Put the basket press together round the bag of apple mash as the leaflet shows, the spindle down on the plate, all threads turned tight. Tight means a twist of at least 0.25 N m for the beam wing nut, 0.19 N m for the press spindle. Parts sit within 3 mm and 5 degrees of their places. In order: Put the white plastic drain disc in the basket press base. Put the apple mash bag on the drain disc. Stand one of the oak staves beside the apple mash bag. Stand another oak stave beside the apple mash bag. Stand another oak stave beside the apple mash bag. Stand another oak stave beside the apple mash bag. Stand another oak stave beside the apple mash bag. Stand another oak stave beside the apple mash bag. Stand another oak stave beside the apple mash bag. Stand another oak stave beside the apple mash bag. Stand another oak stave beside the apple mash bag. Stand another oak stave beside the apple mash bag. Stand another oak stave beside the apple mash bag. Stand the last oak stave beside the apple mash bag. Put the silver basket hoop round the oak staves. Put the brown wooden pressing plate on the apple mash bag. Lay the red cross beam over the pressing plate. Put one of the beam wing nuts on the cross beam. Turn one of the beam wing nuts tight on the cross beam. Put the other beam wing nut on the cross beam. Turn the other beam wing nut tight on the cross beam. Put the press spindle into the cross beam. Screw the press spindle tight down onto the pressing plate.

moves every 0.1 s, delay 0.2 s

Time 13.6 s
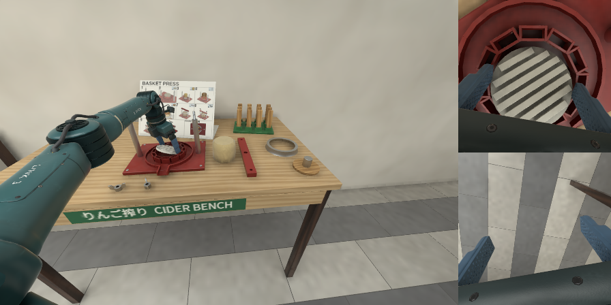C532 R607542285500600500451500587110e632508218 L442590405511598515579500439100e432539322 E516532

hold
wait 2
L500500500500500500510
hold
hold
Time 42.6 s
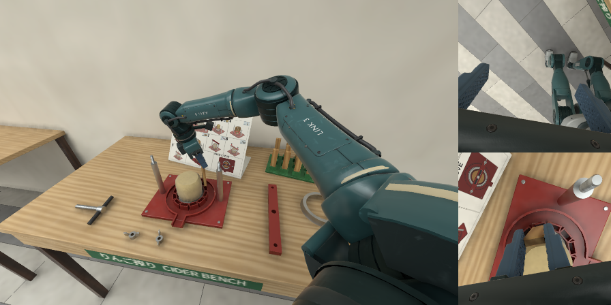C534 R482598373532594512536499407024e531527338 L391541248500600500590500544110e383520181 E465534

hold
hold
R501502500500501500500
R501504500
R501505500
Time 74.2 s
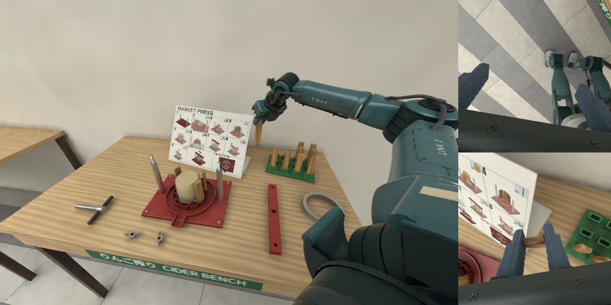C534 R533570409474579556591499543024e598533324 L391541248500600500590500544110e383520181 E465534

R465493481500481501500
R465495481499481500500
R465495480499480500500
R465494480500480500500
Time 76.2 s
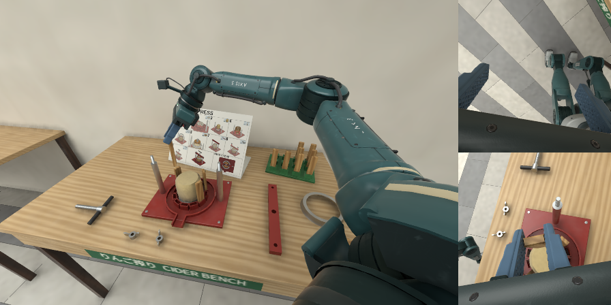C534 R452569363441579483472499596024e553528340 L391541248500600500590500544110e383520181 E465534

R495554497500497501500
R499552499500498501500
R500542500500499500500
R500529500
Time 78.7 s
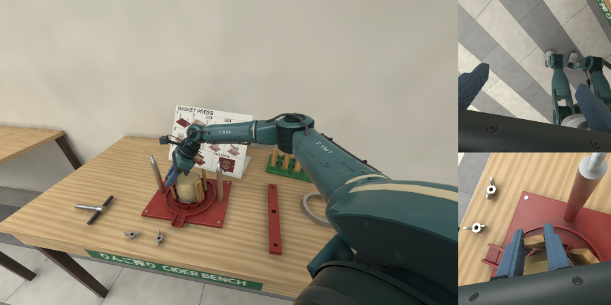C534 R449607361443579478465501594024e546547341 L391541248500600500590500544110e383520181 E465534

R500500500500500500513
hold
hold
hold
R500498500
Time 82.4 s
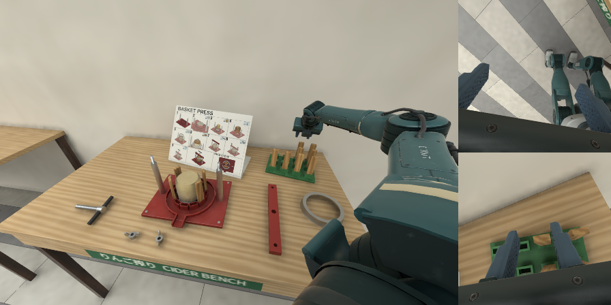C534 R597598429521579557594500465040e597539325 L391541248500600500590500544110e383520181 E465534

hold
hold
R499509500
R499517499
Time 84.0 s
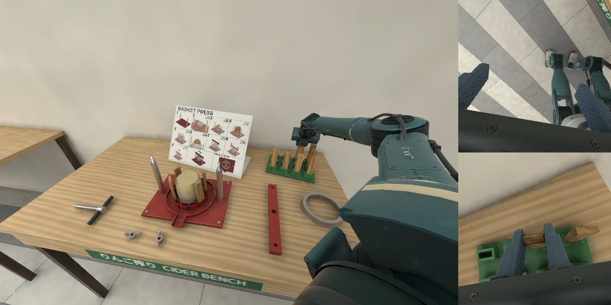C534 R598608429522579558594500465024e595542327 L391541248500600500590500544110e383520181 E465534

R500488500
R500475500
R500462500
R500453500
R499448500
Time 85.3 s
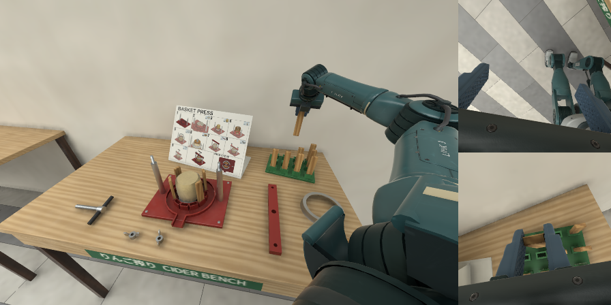C534 R577565422520579559595500468024e599533323 L391541248500600500590500544110e383520181 E465534

R448514483500497500500
R448515483e487494509
R449514482499497500500e484491510
R449513482
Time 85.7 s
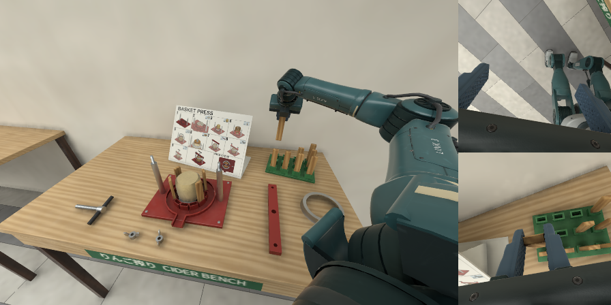C534 R558570415518578559596500470024e595532326 L391541248500600500590500544110e383520181 E465534

R449514482500497500500
R449514482500497500500
R449513482500497501500
R449513482500497501500
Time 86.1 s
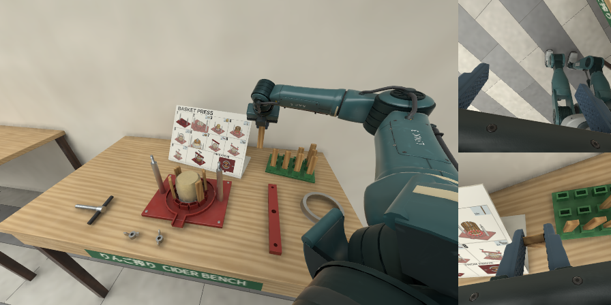C534 R536576408516578560597500474024e586529331 L391541248500600500590500544110e383520181 E465534

R449514482500497500500e467495513
R448514482e464495512
R449513483500498500500e461498511
R450513483499497500500e461500509
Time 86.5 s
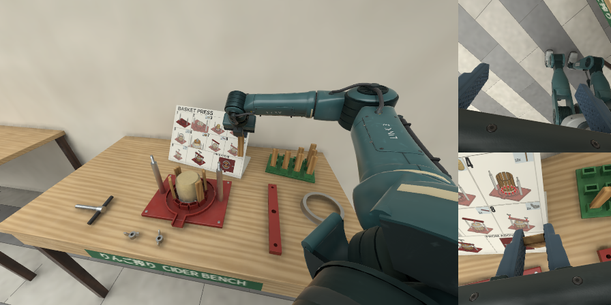C534 R513582400514578561598500478024e571528337 L391541248500600500590500544110e383520181 E465534

R450513482e459501507
R449514482500498501500e457503505
R449515483501498501500
R451517483500498500500
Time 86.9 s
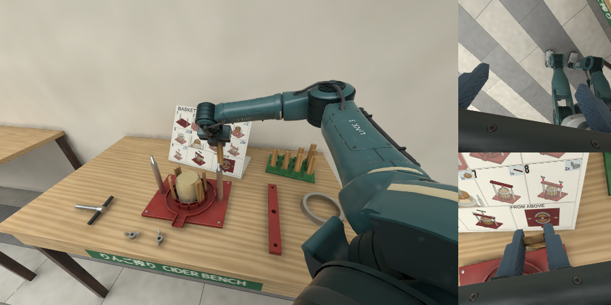C534 R489588391512579561598500481024e553528340 L391541248500600500590500544110e383520181 E465534

R456519484500498500500
R470520489
R485519495
R495513498
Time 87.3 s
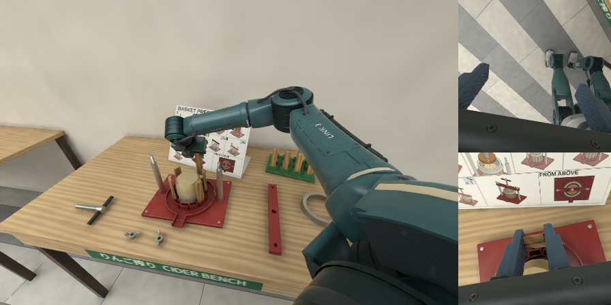C534 R471596385510578561599500483024e536533340 L391541248500600500590500544110e383520181 E465534

hold
hold
hold
hold
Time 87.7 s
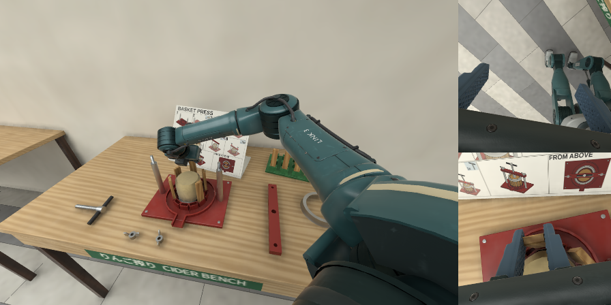C534 R469599385510578561599500484024e535535340 L391541248500600500590500544110e383520181 E465534

hold
R500501501
R500503501499499500500
R500505501
R501505501
R500505500
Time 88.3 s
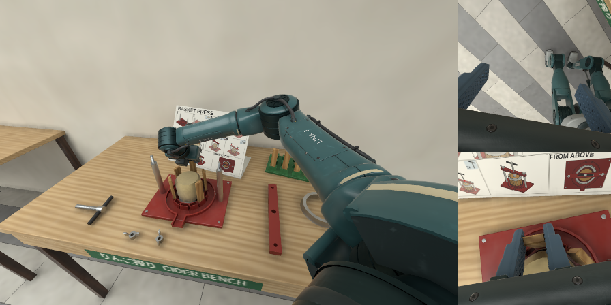C534 R469601385509579561599500484024e535535340 L391541248500600500590500544110e383520181 E465534

R500505500
R500505500
R500506500
R500506500
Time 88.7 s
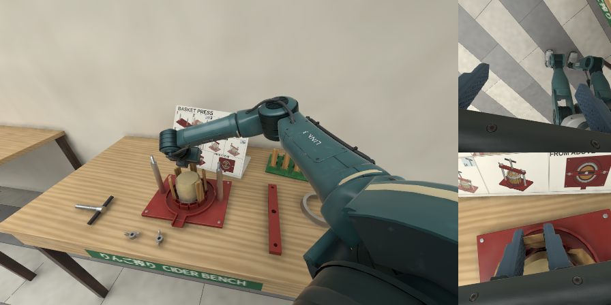C534 R469603385509579561599500484024e535536340 L391541248500600500590500544110e383520181 E465534

R500505500
R500505500
R500505500
R500505500
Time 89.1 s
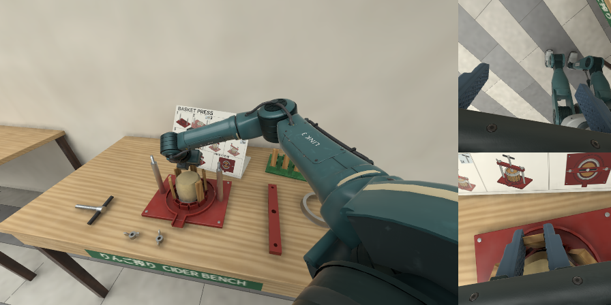C534 R469605385509579561599500484024e534538340 L391541248500600500590500544110e383520181 E465534

R500505500
R500504500
hold
hold
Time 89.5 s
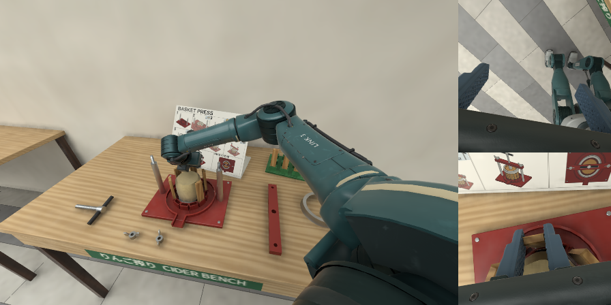C534 R470607385509579561599500484024e534539340 L391541248500600500590500544110e383520181 E465534

hold
R500500500500500500513
hold
hold
hold
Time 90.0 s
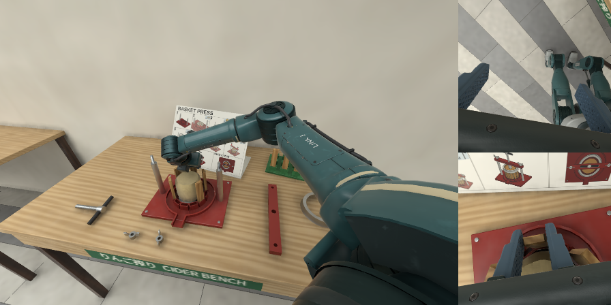C534 R470607385509579561599500484037e534539340 L391541248500600500590500544110e383520181 E465534

R500494500
R500483500
R507474502
R519471505499501500503e520482502
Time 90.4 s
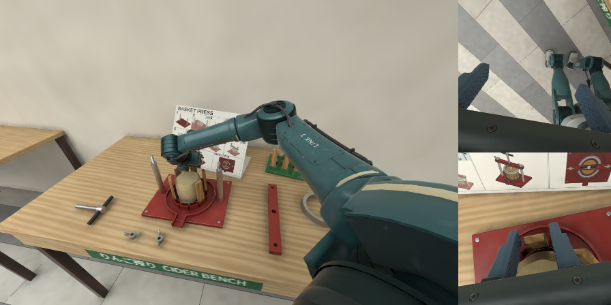C534 R469604385509579561599500484037e534537340 L391541248500600500590500544110e383520181 E465534

R533475509e532481502
R544483513499501500500e540489502
R550492514498502500500e546496500
R551496515498502500500e546498497
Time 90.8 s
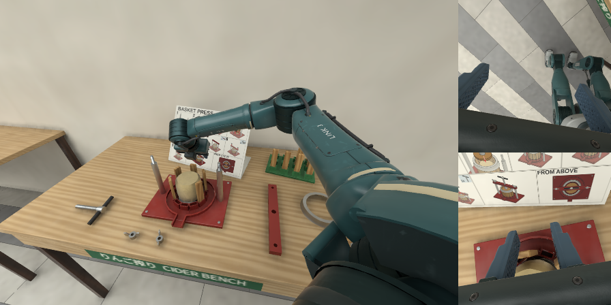C534 R485594389510580559599500483040e547531341 L391541248500600500590500544110e383520181 E465534

R552499514498502500500
R552500514498502500500
R552500514498503500500
R551500515498503500500
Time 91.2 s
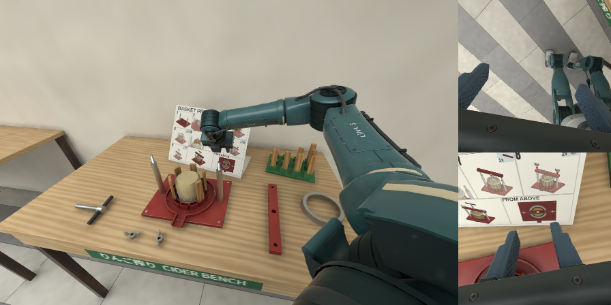C534 R505593395511581557598500481040e567531339 L391541248500600500590500544110e383520181 E465534

R551500515498502500500
R552501514498503501500e534503486
R552501514498503501500e531502485
R552500514498503500500
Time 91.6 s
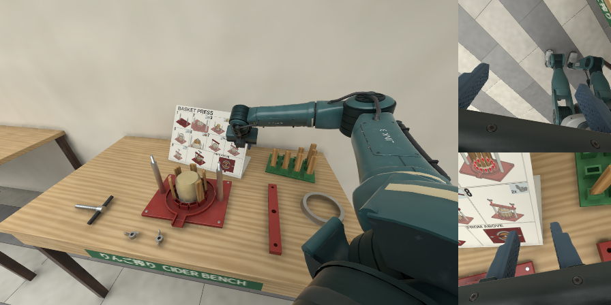C534 R527593401513583554597500477040e583533333 L391541248500600500590500544110e383520181 E465534

R551500514497502500500
R551500515497503501500
R552500515498503501500
R552501514498503500500
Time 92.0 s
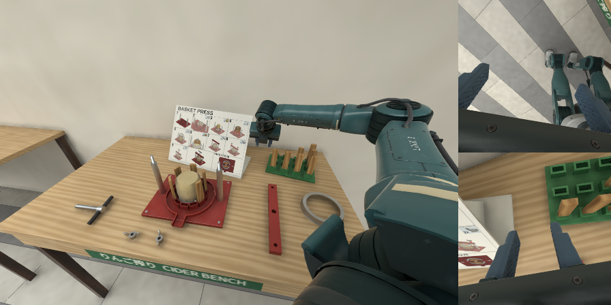C534 R550593407514585550596500473040e594535327 L391541248500600500590500544110e383520181 E465534

R551500514498502500500
R551500514498502500500
R551500514498502501500
R551500515499502501500
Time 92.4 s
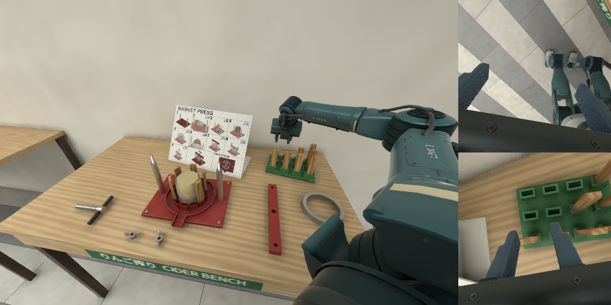C534 R572593413515587547595500470040e600538322 L391541248500600500590500544110e383520181 E465534

R552501515499503500500
R552502514499502500500
R549504514499502500500e492497506
R547506514499502500500
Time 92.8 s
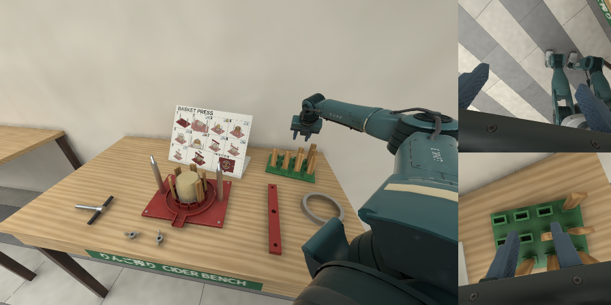C534 R594594419515588544594500467040e601539322 L391541248500600500590500544110e383520181 E465534

R536508511
R521515505
R508514503500500500500
R502507501
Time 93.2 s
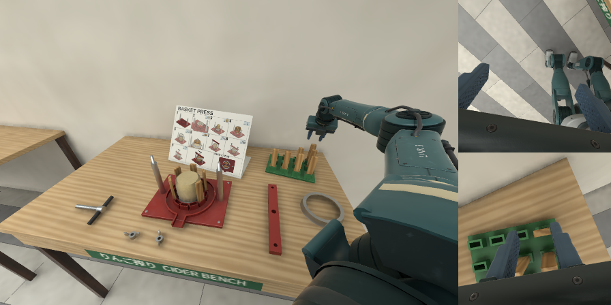C534 R610598423516589543594500465040e596539326 L391541248500600500590500544110e383520181 E465534

hold
R500500500
hold
hold
hold
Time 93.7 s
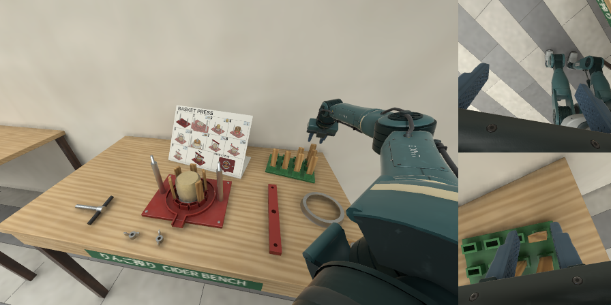C534 R611600424516589543594500465040e596540326 L391541248500600500590500544110e383520181 E465534

R500508500
R500515500499500500500
R501518500
R500516500
R500510500
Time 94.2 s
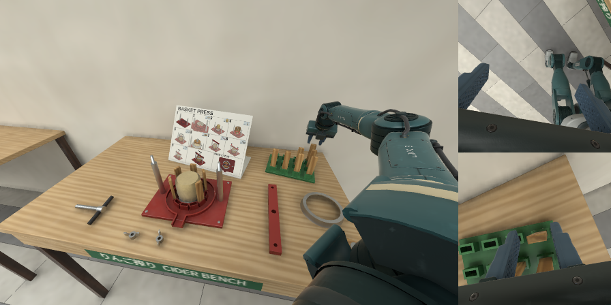C534 R611604424516589542594500465040e594541327 L391541248500600500590500544110e383520181 E465534

hold
hold
R500500500500500500472
hold
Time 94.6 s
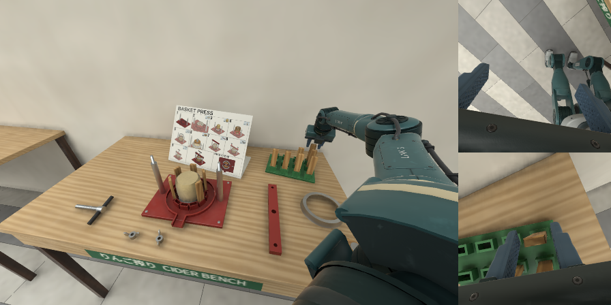C534 R611607424516589542594500465040e593542328 L391541248500600500590500544110e383520181 E465534

hold
hold
hold
hold
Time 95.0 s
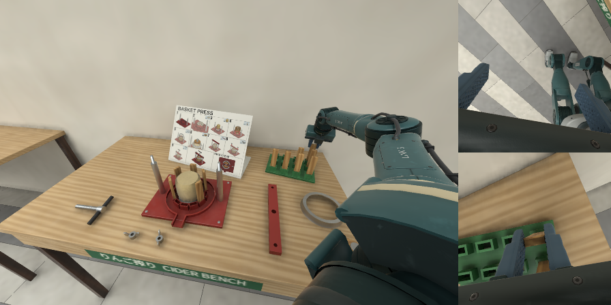C534 R611607424516589542594500465024e593542328 L391541248500600500590500544110e383520181 E465534

R500498500
R500488500
R500476499
R499463499
R499455499
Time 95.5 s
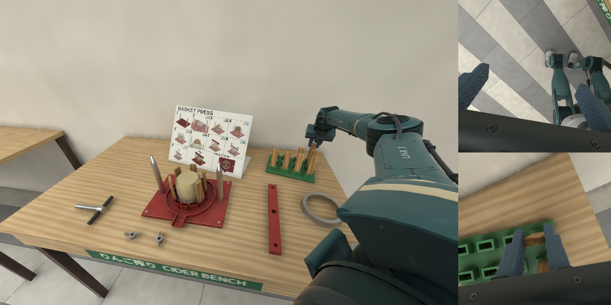C534 R611602424516589542594500465024e595541327 L391541248500600500590500544110e383520181 E465534

R495451496
R488450491
R480454484
R472461479500499500500
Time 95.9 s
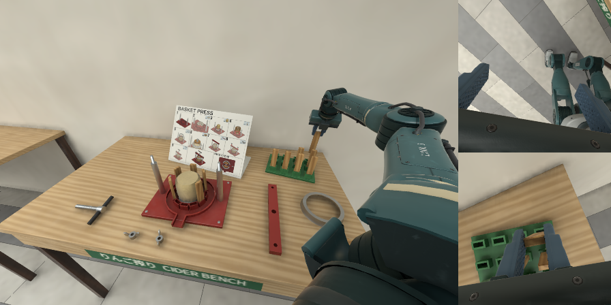C534 R609585422516589542594500465024e599536323 L391541248500600500590500544110e383520181 E465534

R466473474
R461483471500498500500
R457491469
R456497467499498500500
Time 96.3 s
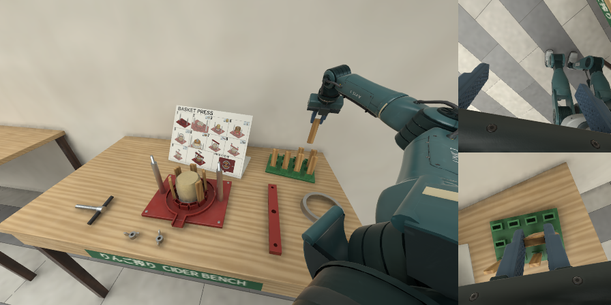C534 R594569411515589543594500467024e606536317 L391541248500600500590500544110e383520181 E465534

R456500467499498500500
R456501467499498500500
R455501467
R455501467499498500500
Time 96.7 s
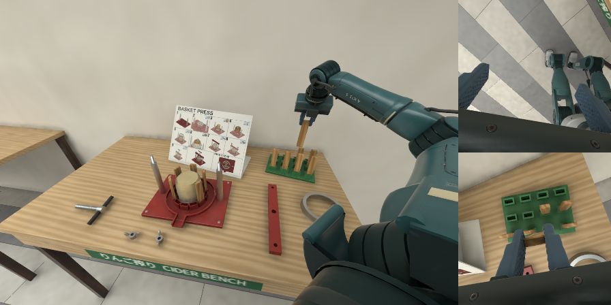C534 R578568399515589544595500469024e609539314 L391541248500600500590500544110e383520181 E465534

R455501467499497500500
R455501467498497501500
R455502467498498501500e491489509 Le500500501
R455501467499498500500
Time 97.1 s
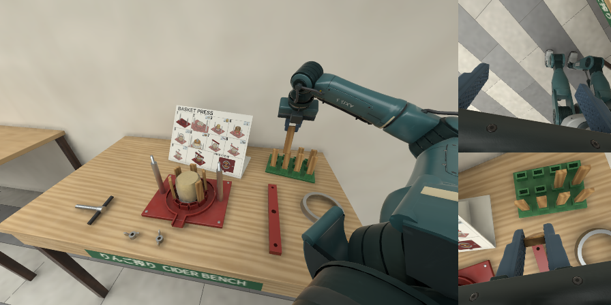C534 R559567385514589544596499472024e607538316 L391541248500600500590500544110e383520181 E465534

R456500468499498500500
R455501468499497500500
R454501470
R453500472499498500500e471478519
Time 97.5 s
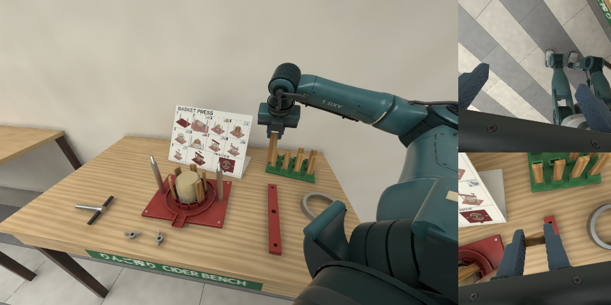C534 R537567370512589544597500475024e600531322 L391541248500600500590500544110e383520181 E465534

R452500475499498500500
R450499477499497500500
R449500480
R448499484500498501500
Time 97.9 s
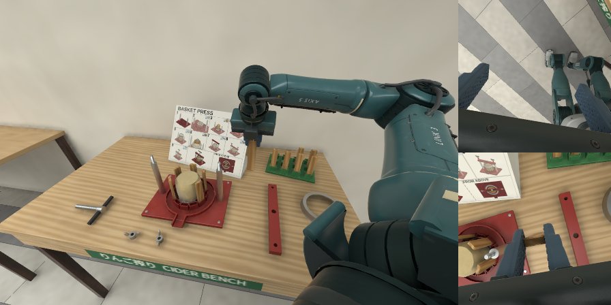C534 R517567359511589544598499478024e585522330 L391541248500600500590500544110e383520181 E465534

R448499489500498501500e450483512
R447499492500498500500e449486509
R447502496500498500500e448491506
R447506499500498501500e449495503
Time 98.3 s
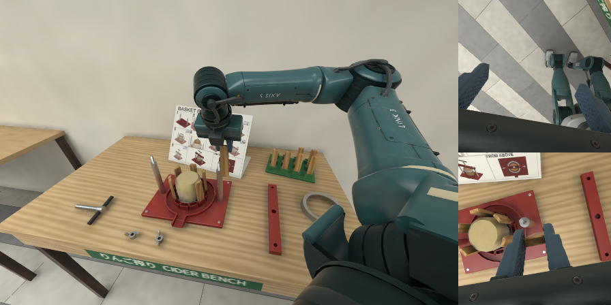C534 R494566353510589544598499480024e563515336 L391541248500600500590500544110e383520181 E465534

R449514501500498501500
R454523501
R463535500
R473544501500499501500
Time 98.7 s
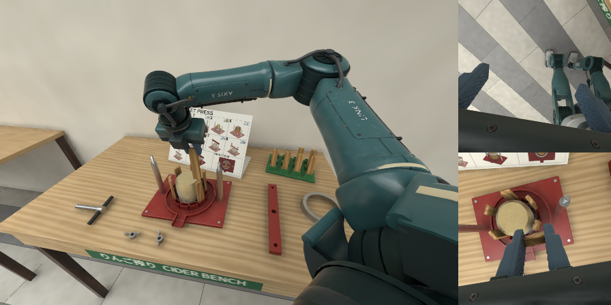C534 R474570353509589544598499482024e541516337 L391541248500600500590500544110e383520181 E465534

R485549501
R493549501500499500500
R498540501
R500528500
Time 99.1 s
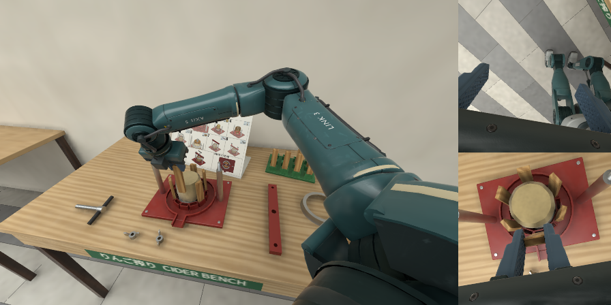C534 R464592353508589544599499483024e532526338 L391541248500600500590500544110e383520181 E465534

R501514500
hold
R500500500
hold
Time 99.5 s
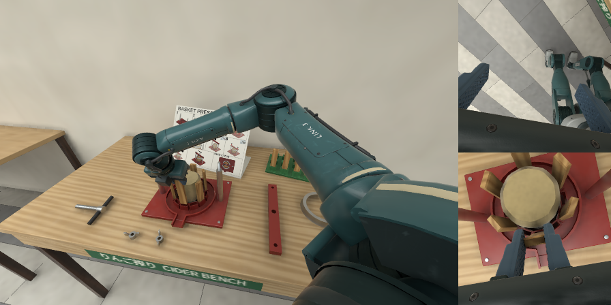C534 R464599353508589544599499484024e531529338 L391541248500600500590500544110e383520181 E465534

R500500500
R501502500500500501500
R501504501
R501505501500500501500
R500505500
R500505500
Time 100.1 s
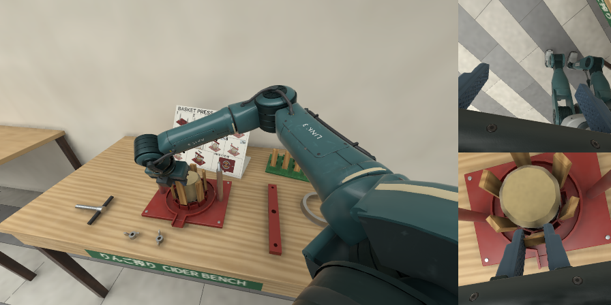C534 R464601353507589544599500484024e531530338 L391541248500600500590500544110e383520181 E465534

R499505500
R499505500
R500505500
R500505500
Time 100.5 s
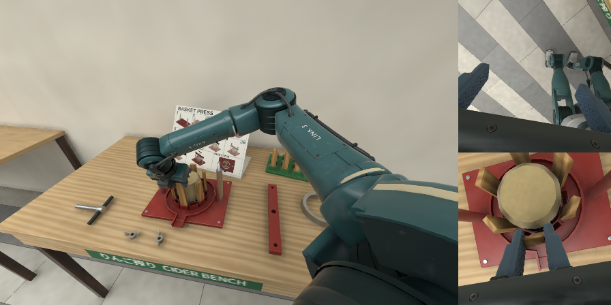C534 R464603353507589544599500484024e531531339 L391541248500600500590500544110e383520181 E465534

R500505500
R500505500
R500505500
R500505500e497498499
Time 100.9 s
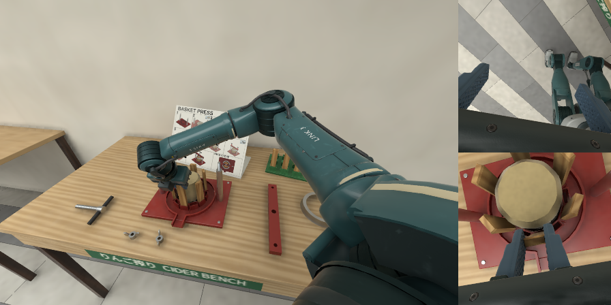C534 R464605353507589544599500484024e531533339 L391541248500600500590500544110e383520181 E465534

R500505500e497498499
Re499501500
hold
hold
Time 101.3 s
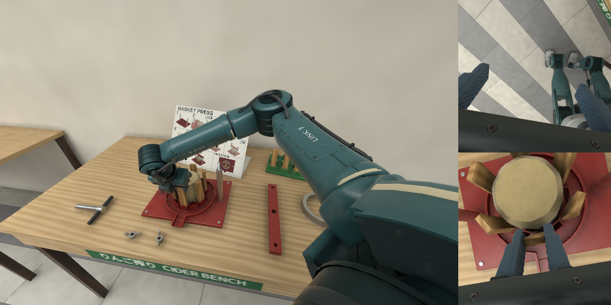C534 R464607353507589544599500484024e530533339 L391541248500600500590500544110e383520181 E465534

hold
R500500500500500500513
hold
hold
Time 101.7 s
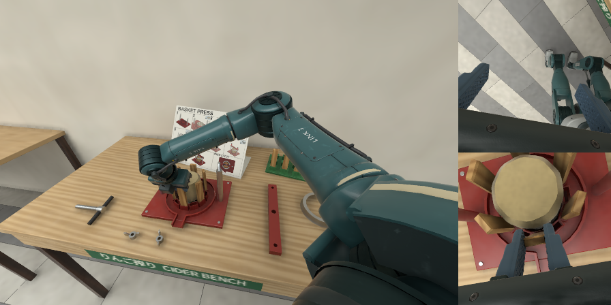C534 R464607353507589544599500484032e530533339 L391541248500600500590500544110e383520181 E465534

hold
R500494500
R500483500
R505473504500498500500
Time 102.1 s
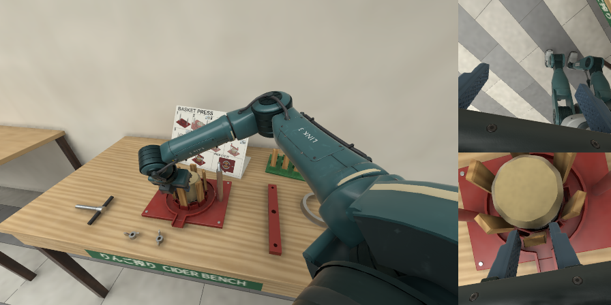C534 R464605353507589544599500484037e530533338 L391541248500600500590500544110e383520181 E465534

R513469512499496500500
R522474522498493500491
R530484530496489500500
R536493534495487500500
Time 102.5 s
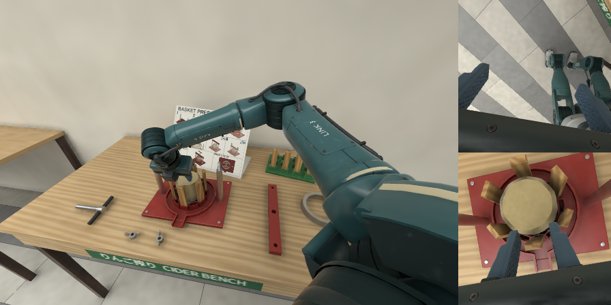C534 R469595358504590543599500490035e539527340 L391541248500600500590500544110e383520181 E465534

R538498534495485500500
R539501531495484500500e548502496
R541501528494483499500
R542501525494483498500
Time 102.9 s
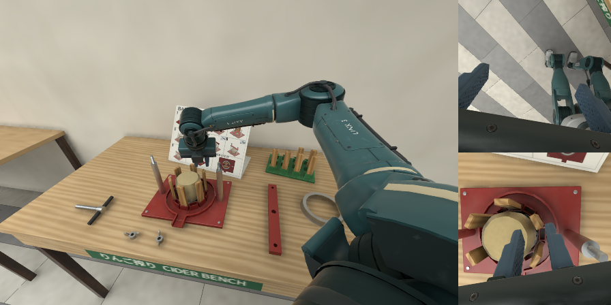C534 R485593373495593536599501511028e560528340 L391541248500600500590500544110e383520181 E465534

R542501522494482498500
R541501520495482498500
R541501518495482498500
R542501516495483497500
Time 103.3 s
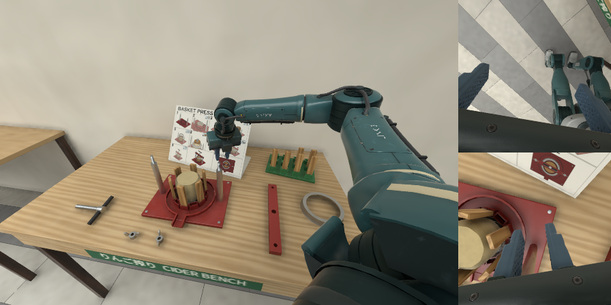C534 R504593382489596526593500537028e576531336 L391541248500600500590500544110e383520181 E465534

R543501515495483497500
R542500515495482497500
R544500515495482496500
R545501515496482495500
